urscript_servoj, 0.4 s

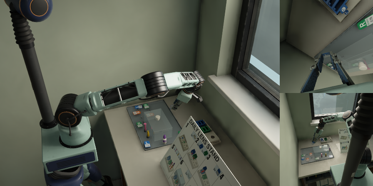R joints 18 70 51 71 -21 58 -127, 600 221 100, -15 48 -87, -57 -76 -32, 28. Torso joints 386. Base. Camera 63 -978 1110, 22 79 -58, 96 -29 -4
servoj([0.3152, 1.2259, 0.8873, 1.2316, -0.3650, 1.0048, -2.2163])
rq_move(204)
set_torso([0.386])
set_base([0.000, 0.000, 0.0000])

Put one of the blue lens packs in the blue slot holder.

servoj([0.3480, 0.9729, 0.7469, 1.5905, -0.6775, 0.5094, -2.2491])
rq_move(218)
